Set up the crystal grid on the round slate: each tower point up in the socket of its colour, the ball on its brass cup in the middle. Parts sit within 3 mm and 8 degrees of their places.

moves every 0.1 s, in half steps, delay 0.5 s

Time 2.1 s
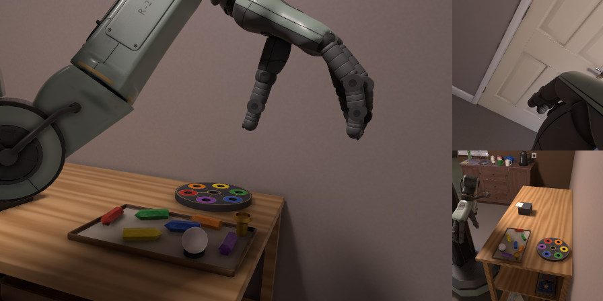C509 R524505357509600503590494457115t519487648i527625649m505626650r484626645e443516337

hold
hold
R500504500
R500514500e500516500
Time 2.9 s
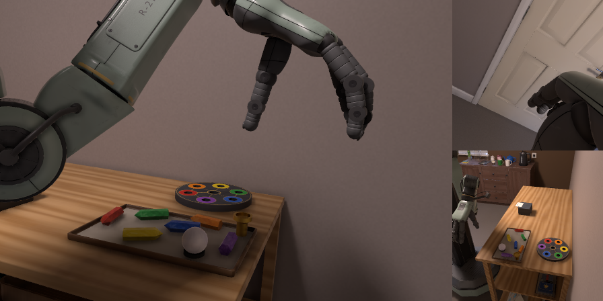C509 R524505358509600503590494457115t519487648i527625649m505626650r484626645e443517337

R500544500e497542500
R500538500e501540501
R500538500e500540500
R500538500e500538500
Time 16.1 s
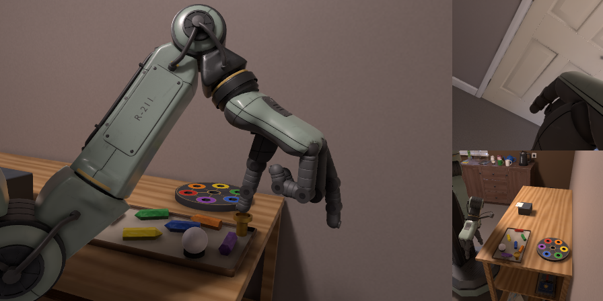C509 R523536360509600503590494457070t520493649i519612650m508553590r487549580e442547338

R486512532504494502500t500511500i500489500
R486512532504494502500t499511500i500489500
R485512535504492502500t500511500i501489500
R487512533504492502500t500510500i501490500
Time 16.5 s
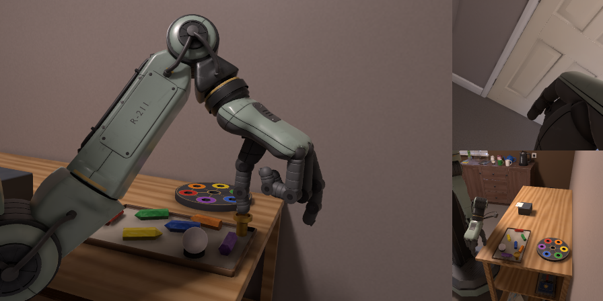C509 R520538367508600505591494460050t520506649i519599650m508553590r487549580e439548340

R486512532504494502500t500510500i500495500
R486512532506494500500t500510500i500496500
R486512532506492500500t500501500i500497500
R486512532506492503500t501508498i502487497m500500498r500500497
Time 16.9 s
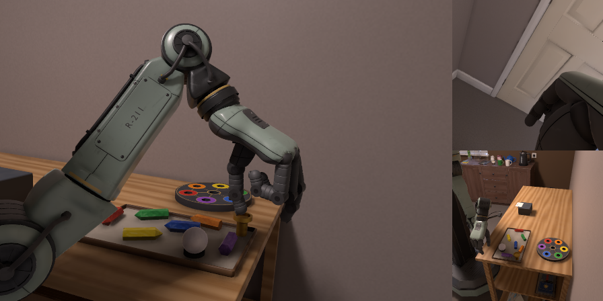C509 R517541374507599508593497464030t519520649i520585650m508552589r487549580e437548341

R486512532506494503500t500501500i500499500m500500501r500500499
R486512532504494502500i500501500m500500501
R486512532504494502500t500506499i500497499m500500499r500500499
R486512532504494502500t499500500i500503500m500501500r500500501
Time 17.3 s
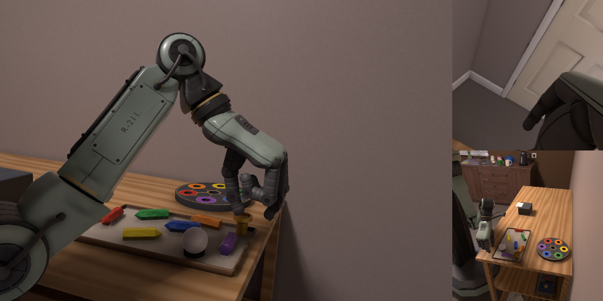C509 R514544382506599512595498469016t519530649i520579650m508552589r487549580e434549341

R486512532503494500500t500501500i500501500m500500499
R486510532503496500500t500499501i499506502m500500501
R489508526
R492508521
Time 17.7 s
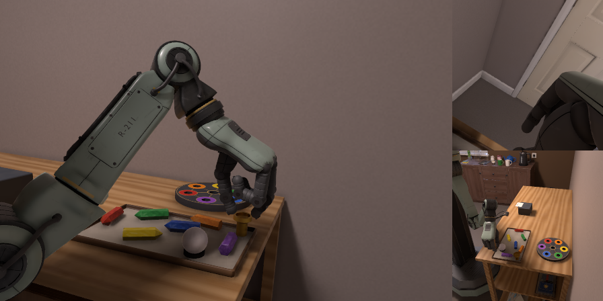C509 R511547389503599515597501474012t520533648i521575649m508552590r487549579e432550342

R494506514
R497502508
hold
hold
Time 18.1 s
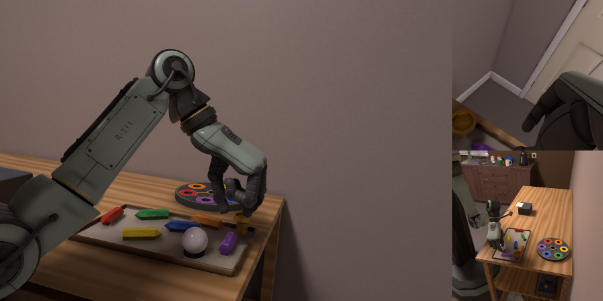C509 R508549396502599517597502477012t519534649i521578650m508553589r487549580e430550343

hold
R500514503
R498530507
R497544511500498500500
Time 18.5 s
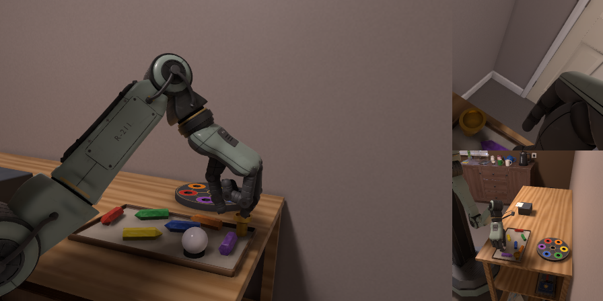C509 R507550398502599517597502477012t520534649i521579651m508553589r487549580e430550344

R499554514
R501550513
R499538511t500503500i500496500
R501524507t500506500i501493500
R500514503t500504499i500495499m500500499r500500499
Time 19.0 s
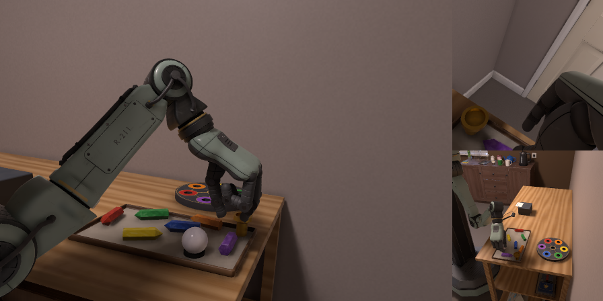C509 R507554399502599517597502477012t520534649i521579651m508553589r487549580e428551342

R500508500t500501500m500500501r500500501
R500502500t500501499i500497499m500499500r500499500
Rt500505499i501493499m500500498r500500498
Ri501494499m500499496r500500496
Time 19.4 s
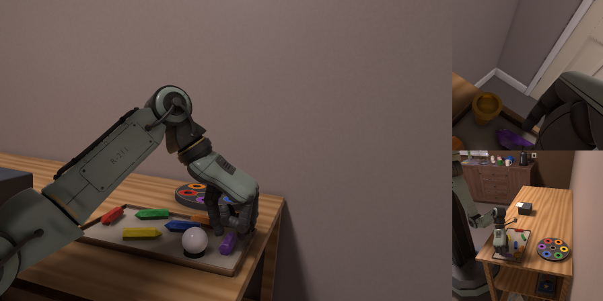C509 R506564402502599517597502478010t520536649i521577651m508553589r487549580e425552340

R500500500496496501500
R499500501490490501500m500500496r500500496
R497500500483484502500m500500496
R496500501477480502500m500500496r500500497
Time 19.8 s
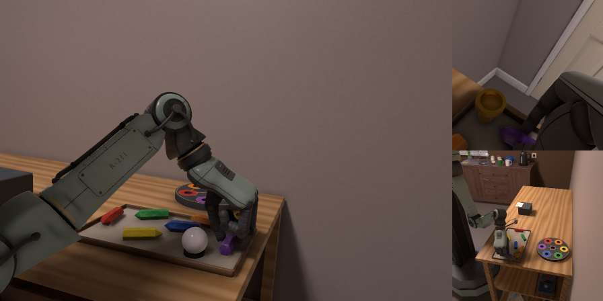C509 R507565402502598517597502478005t520538648i521573650m508552590r487548580e425553340

R496502501477478502500m500500497r500501497
R494502500477478502500
R494502500477478499500m500501498r500502498
R496502501476478497500
